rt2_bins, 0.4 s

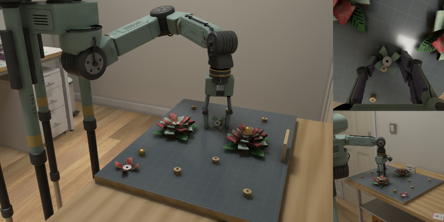R 647 99 38, 0 0 -100, -95 -30 0, 53. Base. Camera 874 -784 449, -38 84 -39, 91 41 0

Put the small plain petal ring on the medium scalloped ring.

0 137 107 129 128 128 128 145 128 128 128
